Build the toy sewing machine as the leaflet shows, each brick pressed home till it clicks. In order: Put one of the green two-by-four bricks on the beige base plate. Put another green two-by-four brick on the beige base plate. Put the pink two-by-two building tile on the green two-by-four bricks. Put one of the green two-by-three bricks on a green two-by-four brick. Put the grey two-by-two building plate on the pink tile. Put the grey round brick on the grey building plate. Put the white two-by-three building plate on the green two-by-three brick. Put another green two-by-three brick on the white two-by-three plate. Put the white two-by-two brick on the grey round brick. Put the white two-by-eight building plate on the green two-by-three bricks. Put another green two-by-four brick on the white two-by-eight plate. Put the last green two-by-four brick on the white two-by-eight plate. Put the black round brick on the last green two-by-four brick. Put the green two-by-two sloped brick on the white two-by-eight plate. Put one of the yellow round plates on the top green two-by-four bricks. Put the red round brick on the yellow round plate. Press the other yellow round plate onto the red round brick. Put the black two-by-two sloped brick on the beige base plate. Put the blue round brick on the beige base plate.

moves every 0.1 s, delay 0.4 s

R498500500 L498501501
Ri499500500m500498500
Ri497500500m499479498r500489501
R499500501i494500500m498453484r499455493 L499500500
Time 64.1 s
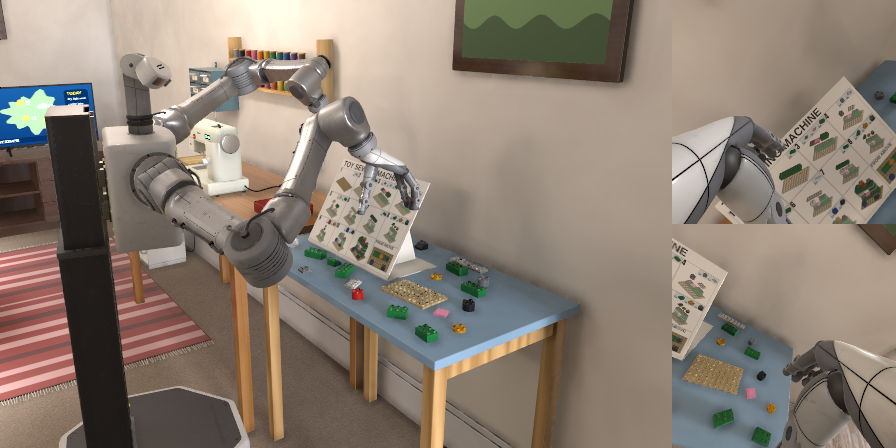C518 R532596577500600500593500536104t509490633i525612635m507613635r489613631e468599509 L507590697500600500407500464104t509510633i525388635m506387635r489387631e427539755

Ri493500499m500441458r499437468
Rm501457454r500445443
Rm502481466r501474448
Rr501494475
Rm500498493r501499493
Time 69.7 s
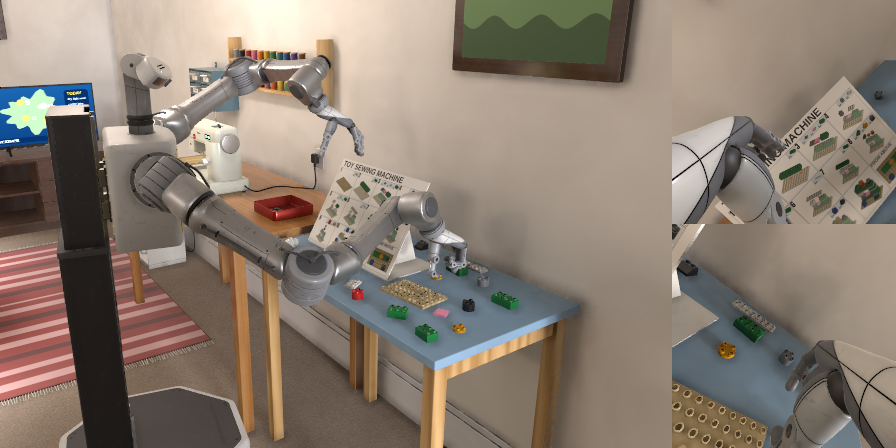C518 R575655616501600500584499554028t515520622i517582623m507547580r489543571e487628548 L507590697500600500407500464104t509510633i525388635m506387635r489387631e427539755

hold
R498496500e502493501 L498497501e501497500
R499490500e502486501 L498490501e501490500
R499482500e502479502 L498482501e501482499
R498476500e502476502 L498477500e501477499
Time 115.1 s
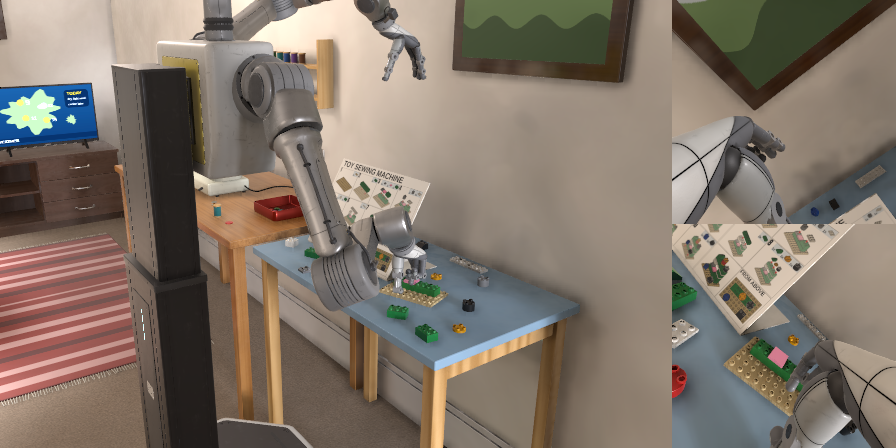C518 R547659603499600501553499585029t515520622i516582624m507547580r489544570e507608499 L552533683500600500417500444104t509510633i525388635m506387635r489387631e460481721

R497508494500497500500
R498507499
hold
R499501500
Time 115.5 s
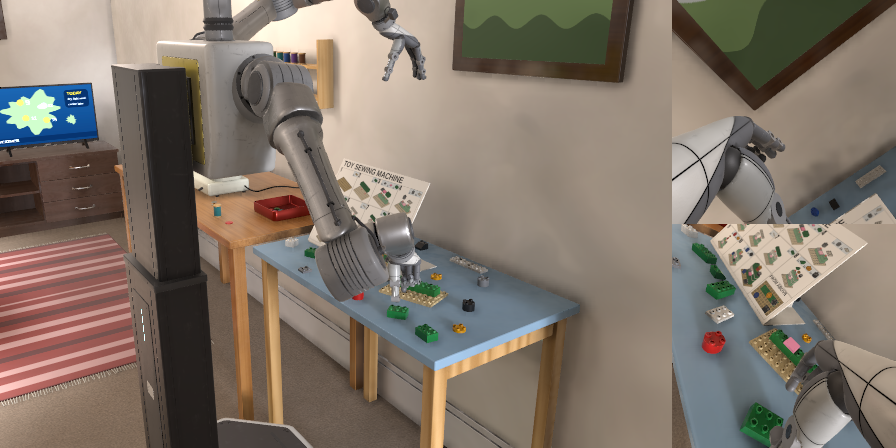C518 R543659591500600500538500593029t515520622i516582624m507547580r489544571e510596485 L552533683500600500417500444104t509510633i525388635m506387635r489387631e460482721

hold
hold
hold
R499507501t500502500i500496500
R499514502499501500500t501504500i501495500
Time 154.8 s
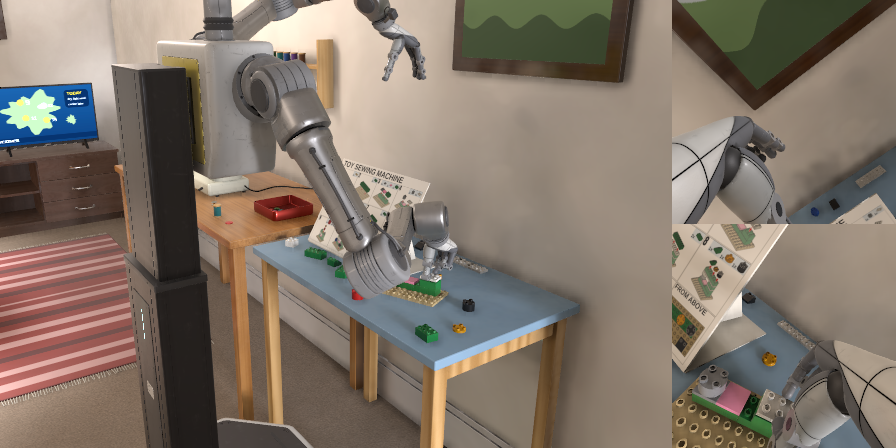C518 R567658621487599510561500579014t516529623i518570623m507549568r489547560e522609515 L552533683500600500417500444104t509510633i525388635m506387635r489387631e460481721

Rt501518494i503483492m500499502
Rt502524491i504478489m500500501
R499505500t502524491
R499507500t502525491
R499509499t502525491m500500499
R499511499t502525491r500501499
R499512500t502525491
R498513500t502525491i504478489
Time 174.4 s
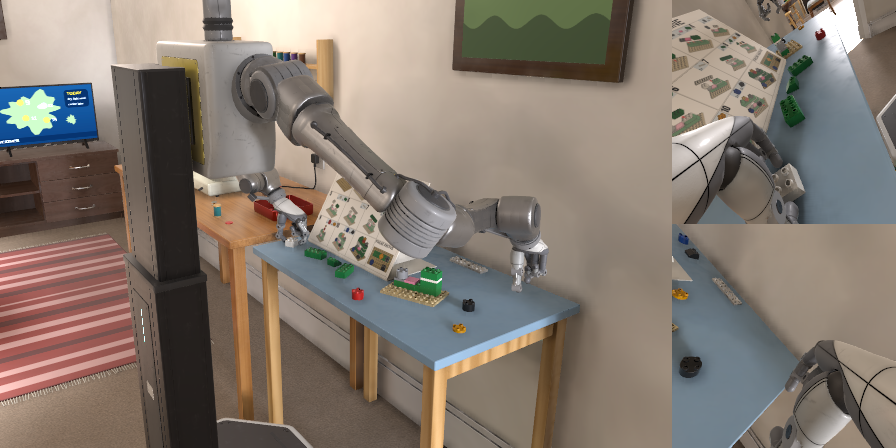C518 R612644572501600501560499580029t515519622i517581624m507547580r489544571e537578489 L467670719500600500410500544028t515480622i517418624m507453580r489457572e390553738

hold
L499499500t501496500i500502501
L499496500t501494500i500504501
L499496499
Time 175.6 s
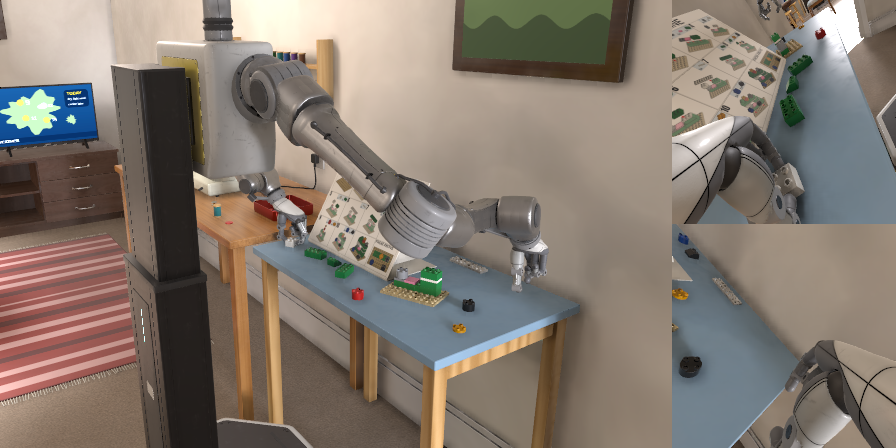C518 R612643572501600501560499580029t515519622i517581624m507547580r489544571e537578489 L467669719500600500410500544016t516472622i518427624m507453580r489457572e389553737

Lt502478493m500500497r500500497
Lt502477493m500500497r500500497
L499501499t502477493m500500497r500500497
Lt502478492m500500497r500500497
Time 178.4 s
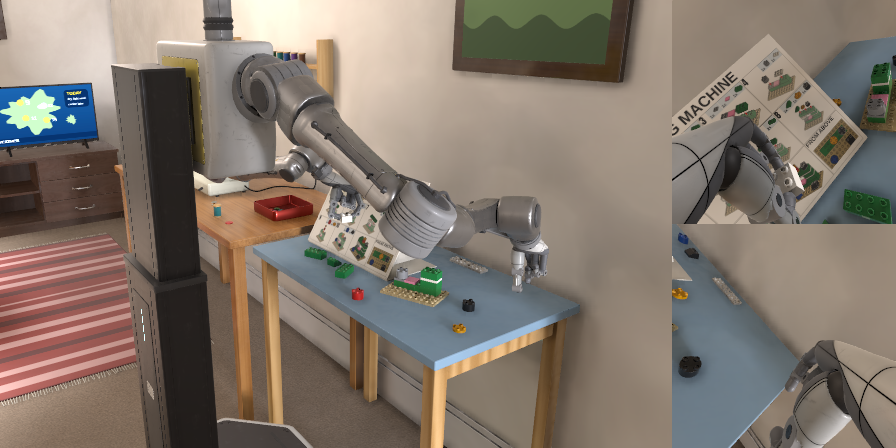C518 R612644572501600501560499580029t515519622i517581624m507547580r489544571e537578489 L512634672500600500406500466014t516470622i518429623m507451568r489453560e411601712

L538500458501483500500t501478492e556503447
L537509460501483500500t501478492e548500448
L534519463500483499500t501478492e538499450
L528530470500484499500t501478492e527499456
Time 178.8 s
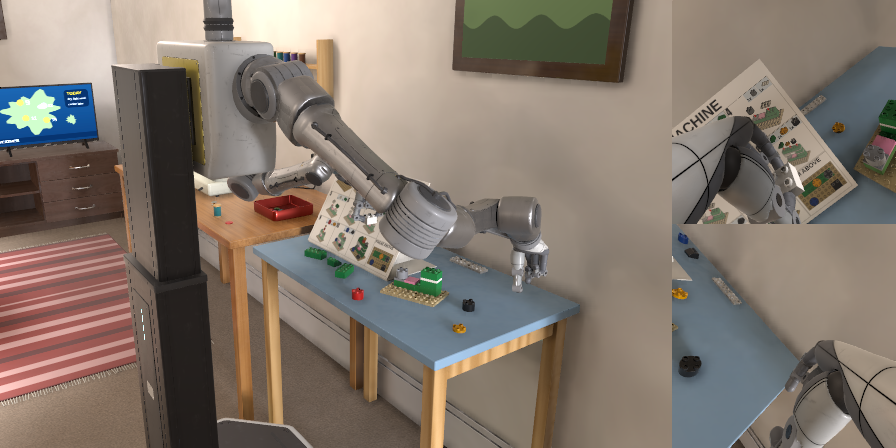C518 R612644571501600501560499580029t515519622i517581624m507547580r489544571e537578489 L529630655500600499417500445014t516470622i518429623m507451568r489453560e437610693

L520538478500485499500t501478492e517499465
L512539487500488499500t501478492e513497481
L505535494500490499500t501478492e510495495
L501528499500493499500t501478492e508495502
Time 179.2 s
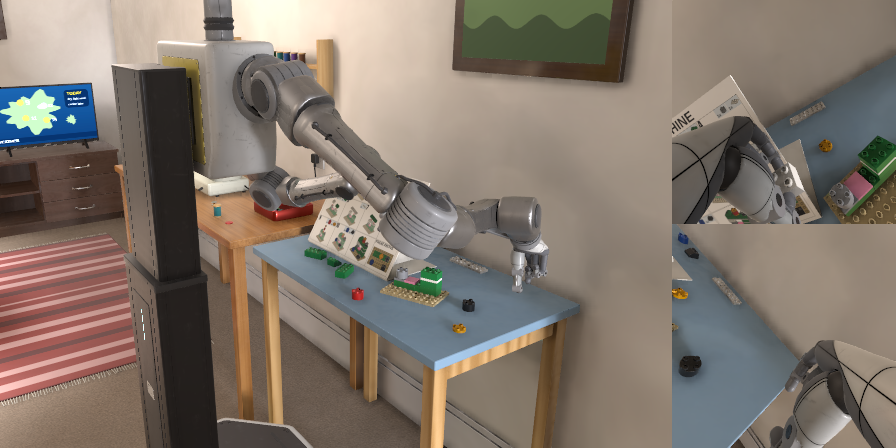C518 R612644571501600501560499580029t515519622i517581624m507547580r489544571e537578489 L544634639500600500432500426014t516470622i518429623m507451568r489453560e456611672

L499520501t501478492e506496504
L498513501499499500500t501478492e504497505
Lt501478492
Lt501478492
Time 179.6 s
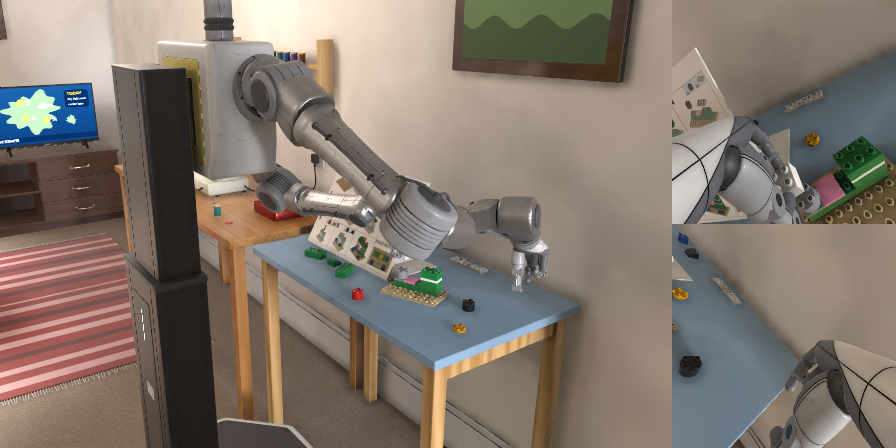C518 R612644571501600501560499580029t515519622i517581624m507547580r489544571e537578489 L549649634500600501446501416014t516470622i518429623m507451568r489453560e462610662

Lt501478492
Lt501478492
Lt501478492
Lt501478492
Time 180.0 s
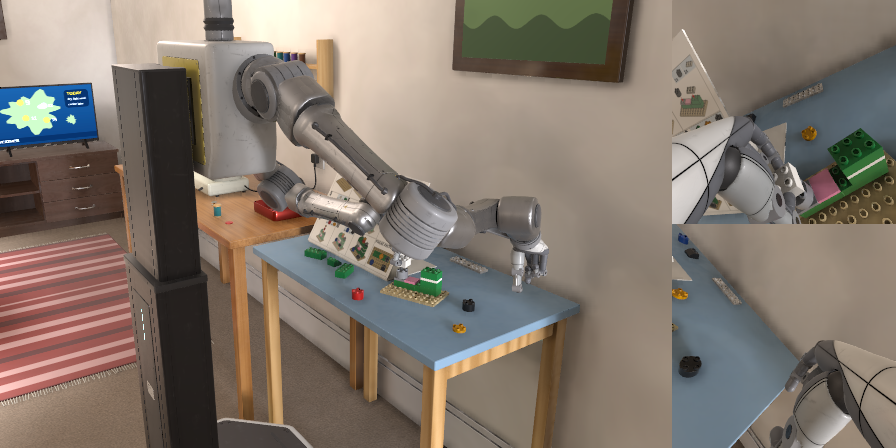C518 R612644572501600501560499580029t515519622i517581624m507547580r489544571e537578489 L549653634500600500448500415014t516470622i518429623m507451568r489453560e463610664

L499500501t501478492
Lt501478492
Lt501478492
Lt501477492
Lt501477492
Lt501478492i504521491
L498503499t501478492
L497506498500501500500t501478492
L497506498500502500500t501478492
L498505499t501478492
Lt501478492
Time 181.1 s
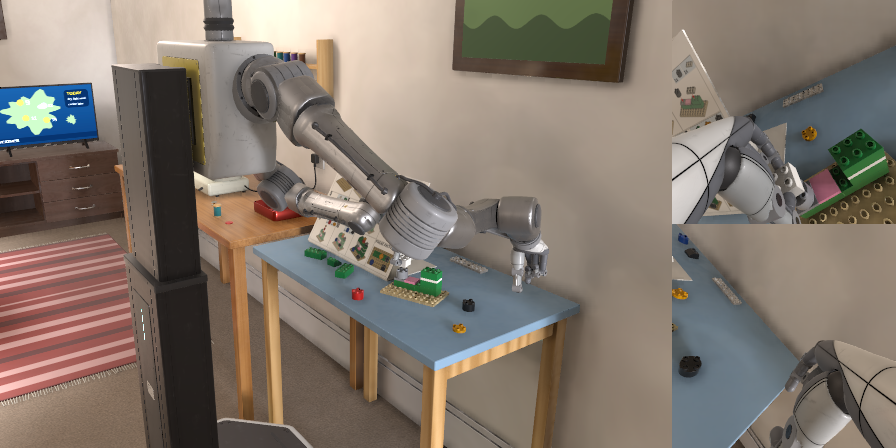C518 R612644572501600501560499580029t515519622i517581624m507547580r489544571e537578489 L549653634500600500447500415014t516470622i518429623m507451568r489453560e463610664

L499502500t501478492
L499503500t501478492
L498504500t501478492
L498505500t501478492
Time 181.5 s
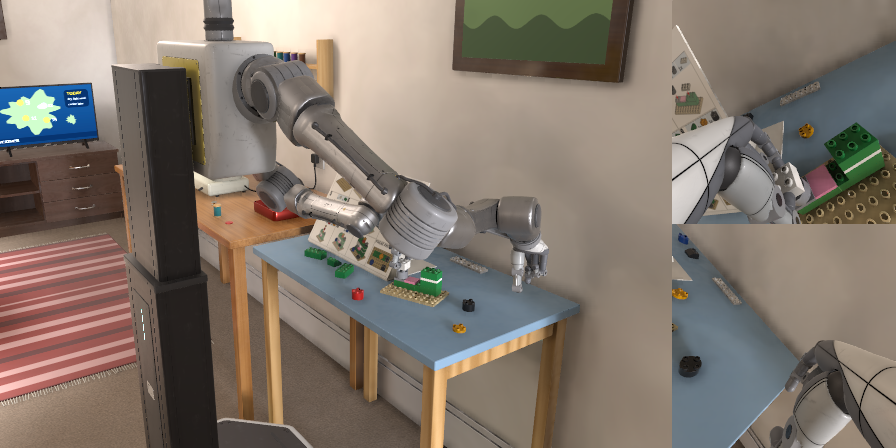C518 R612644572501600501560499580029t515519622i517581624m507547580r489544571e537578489 L548655633500600500446500416014t516470622i519429623m507451568r489453560e462610664

L499506500t501478492
L499507500t501478492
L499509500t501478493
L499511501t501478493
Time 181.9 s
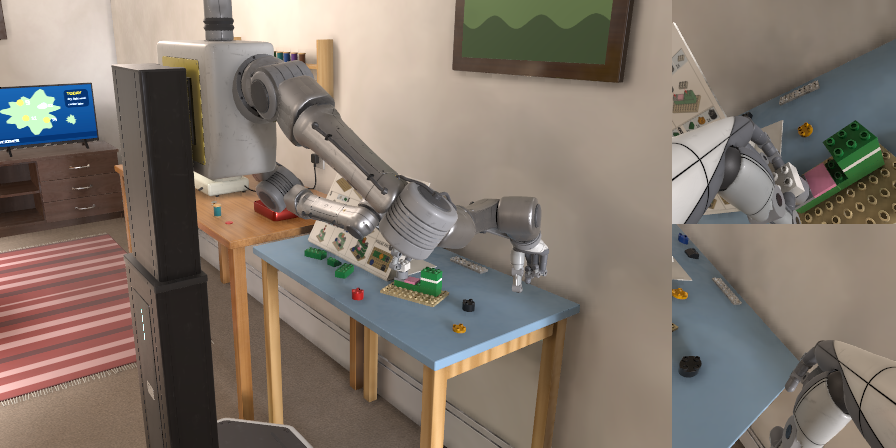C518 R612644571501600501560499580029t515519622i517581624m507547580r489544571e537578489 L548656633500600500446500416014t516470621i519429623m507451568r489453560e462610664

L499510501t501478493
L498510500t501478493
Lt502478494i504522490
Lt502478494
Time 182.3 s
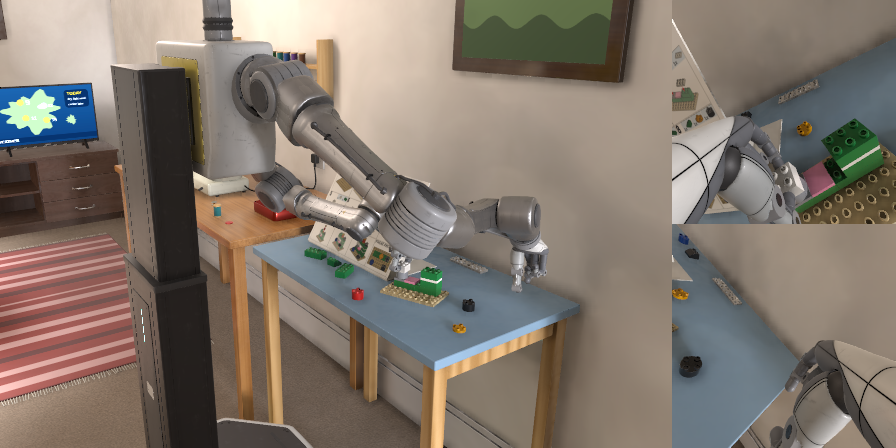C518 R612643572501600501560499580029t515519622i517581624m507547580r489544571e537578489 L548657633500600500446500416014t516470621i519429623m507451568r489453560e462610663

Lt502478494i502522490
L499509500t502478494
Lt501483496i499517493
L497505501t501494498i504507498
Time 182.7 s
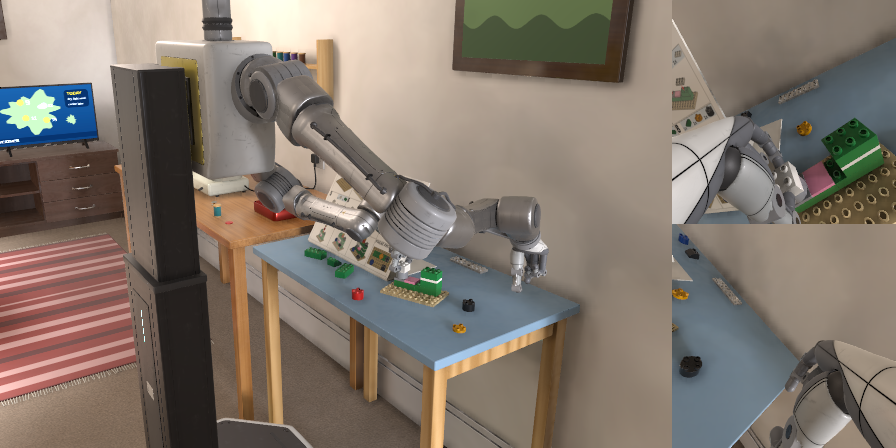C518 R612644572501600501560499580029t515519622i517581624m507547580r489544571e537578489 L548657633500600500446500416014t516470620i522429623m507451568r489453560e462610663

L497502501500500500500t500500499i505501500
L498500501i504500501
L498497501t500501500i502499500
L498490500i501499500
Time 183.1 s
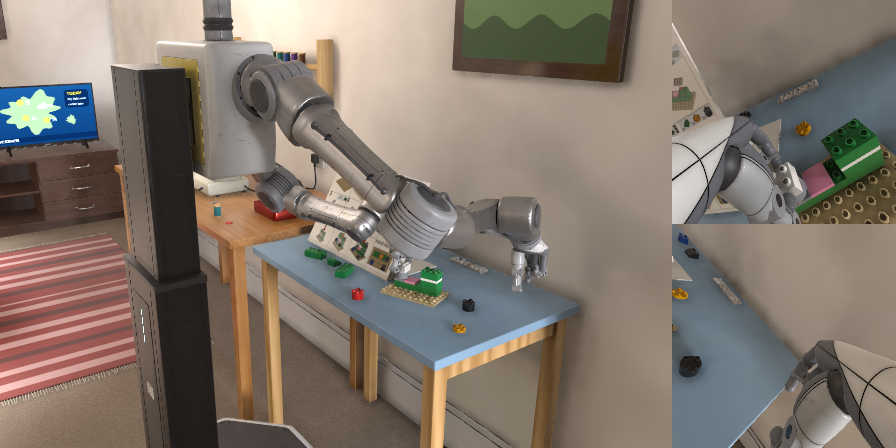C518 R612644571501600501560499580029t515519622i517581624m507547580r489544571e537578489 L549658633500600500446500416015t516471621i518429622m507451568r489453560e462610663

L498483500t500502500i501498499
L496474502500501500500t499507500i499492500m500501504r500501503e506494508
L493469506500503500500t499507501i497491501m500501506r500503506
L486470512500505500500i496493501m500500506r500503507
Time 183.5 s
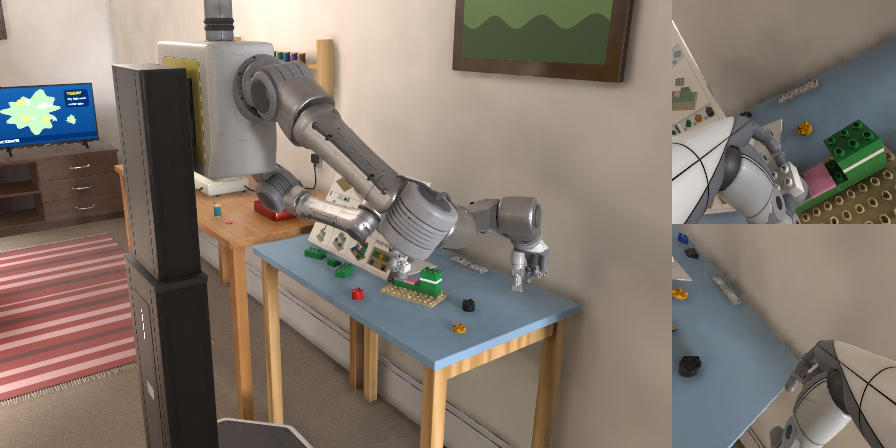C518 R612644572500600501560499580029t515519622i517581624m507547580r489544571e537578489 L548657634500600500446500416017t516473620i523428623m507451568r489453560e462611664

L477476517500506500500i496497501m500500507r500502507
L466485525501507500500t500501501i496499500m500500506r500501505
L459492532501507500500i497500500m500501505e467503540
L455498535500508501500r500500502e460501544
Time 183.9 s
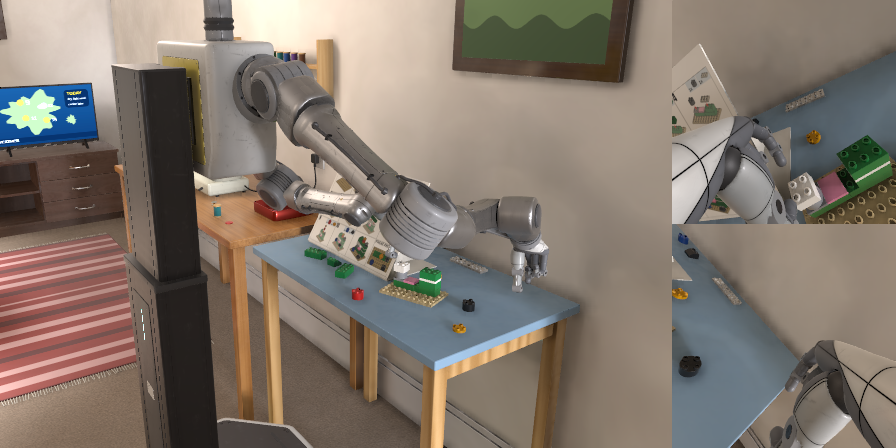C518 R612644571500600501560499580029t515519622i517581624m507547580r489544571e537578489 L546646635501600500444500417027t515479621i522420623m507452572r489455564e462609667

L453500536500509501500e456498544
L453501536500509501500m500500501e452495542
L454502535500508501500e451491541
L454502535500508501500e449487540
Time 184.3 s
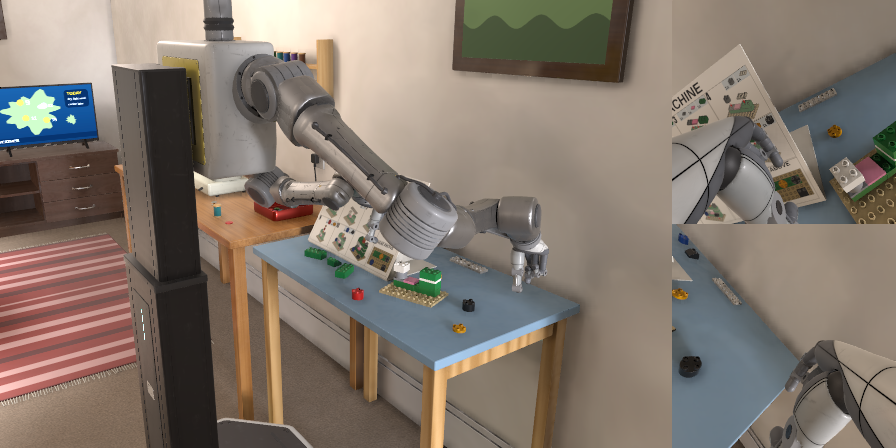C518 R612644572500600501560499580029t515519622i517581624m507547580r489544571e537578489 L533640646501600500436501423029t515480622i517418623m507453579r489457570e452611679

L454502535500508500500e447482539
L457502533500507500500e448479535
L462503529500507500500e453477529
L469505523500506501500e461479523
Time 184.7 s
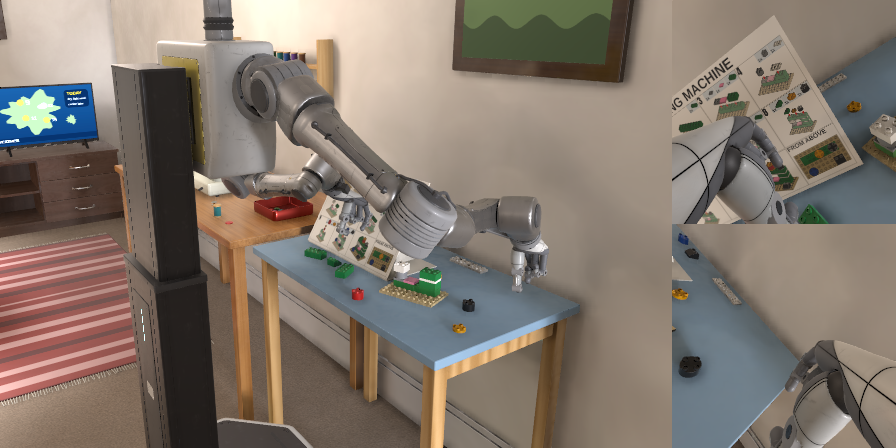C518 R612643572501600501560499580029t515519622i517581624m507547580r489544571e537577489 L514640660500600500427500432029t515480622i517418623m507453580r489457571e432609697

L475507519500504501500e469481517
L483509513500503500500
L490509507500502500500
L495507503
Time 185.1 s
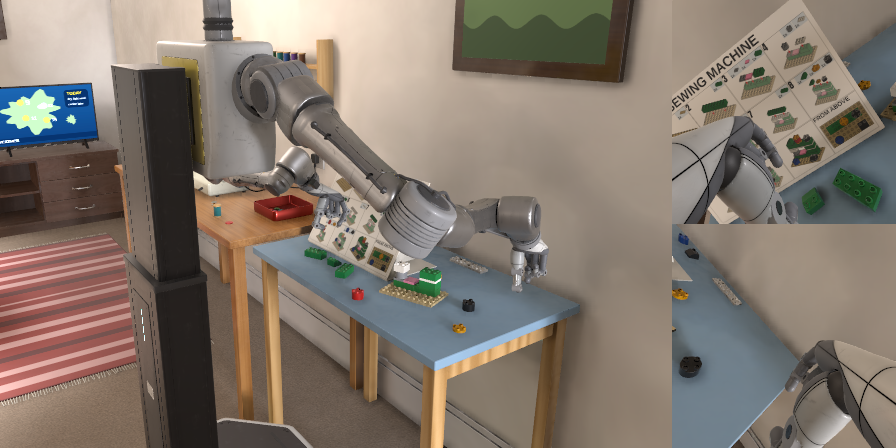C518 R612643572501600501560499580029t515519622i517581624m507547580r489544571e537578489 L498640673501600500420501440029t515480622i517418623m507453580r489457571e410602711

hold
hold
hold
Re507489498
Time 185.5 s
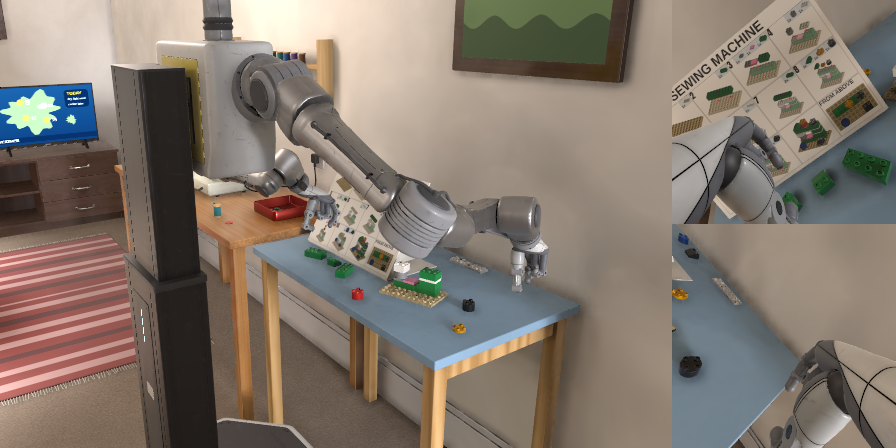C518 R612644572501600501560499580029t515519622i517581624m507547580r489544571e537578489 L492643677500600500418500443029t515480622i517418623m507453580r489457571e400596716

Re514476496
Re519465495
Re521463498
Re519465500
Re517468502
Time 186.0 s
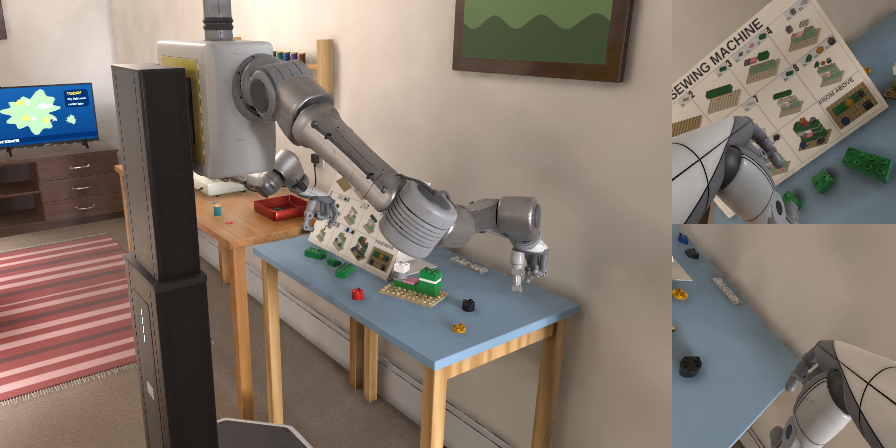C518 R612644572500600501560499580029t515519622i517581624m507547580r489544571e538576488 L492643677500600500418500443029t515480622i517418623m507453580r489457571e400596716

Re516469503
Re516471505
hold
hold
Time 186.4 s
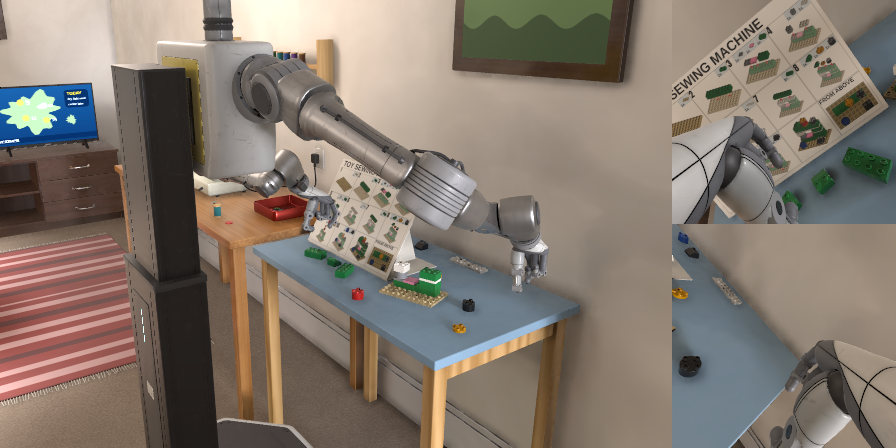C518 R612644572501600500560499580029t515519622i517581624m507547580r489544571e545563487 L492643677500600500418500443029t515480622i517418623m507453580r489457571e400596716

hold
hold
R498501509500501501500t500502500i500498500
R498503519500503503500i500497499
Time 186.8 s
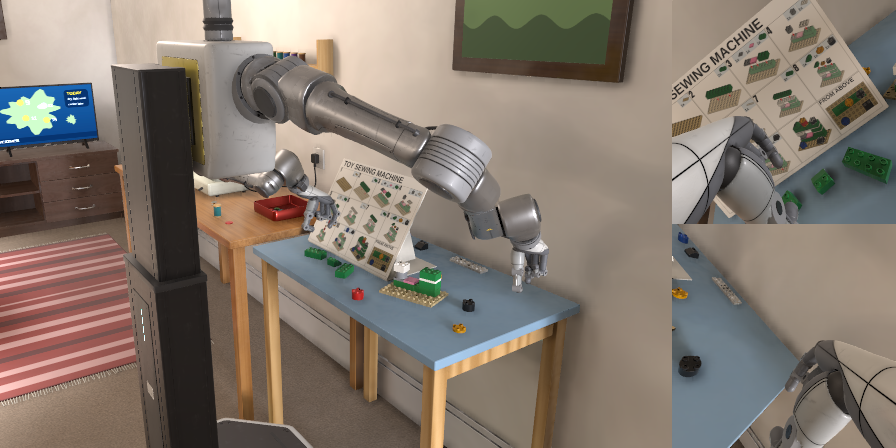C518 R612644572501600500560499580029t515519622i517581624m507547580r489544571e550553488 L492643677500600500418500443029t515480622i517418623m507453580r489457571e400596716

R497505533500506506500t500508499i501491498m500500498r500500498
R497507543499508509500t500501500i500499500m499500500r500500501
R496508553499509513500t500503500i500497500m499500500r500500501
R497509557498510515500t500498500i500504501m500500501e523516550
